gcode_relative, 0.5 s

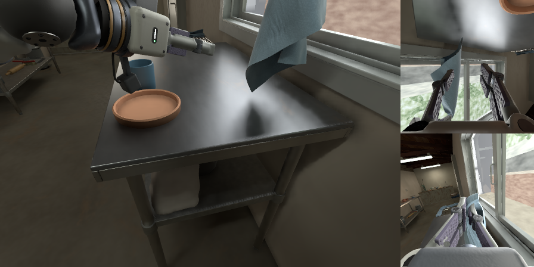R 617 123 423, 83 55 2, 55 -82 -19, 3. L 452 253 180, 94 -17 -31, 18 98 0, 56. Head 31 37. Camera 131 45 265, 68 41 -61, 51 -86 0

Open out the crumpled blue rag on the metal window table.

T1 G91 G1 X-0.9 Y-1.5 Z1.5 A-7.4 B-5.2 C-0.5 S0.4
